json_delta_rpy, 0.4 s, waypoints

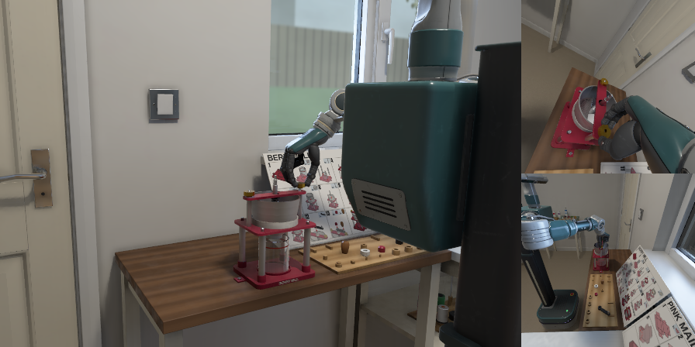R 493 -78 231, 0 2 -100, 34 94 2, 18, tips 15 29 124, 24 63 125, 7 63 125, -10 43 56, -22 42 51. Base. Camera -410 549 445, 86 -49 -18, -49 -87 2

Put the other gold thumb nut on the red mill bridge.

{"arm": {"position": {"x": -0.4, "y": 0.7, "z": -4.8}, "rotation": {"roll": 0.1, "pitch": 0.1, "yaw": -14.5}, "grip": 0.03, "thumb": {"thumb_x": 1.2, "thumb_y": 12.8, "thumb_z": -3.8}, "index": {"index_x": -1.1, "index_y": -6.3, "index_z": -1.9}, "middle": {"middle_x": -0.3, "middle_y": -6.5, "middle_z": -2.4}, "ring": {"ring_x": -0.1, "ring_y": 0.2, "ring_z": -0.1}, "little": {"little_x": 0.4, "little_y": 0.0, "little_z": -0.1}}}
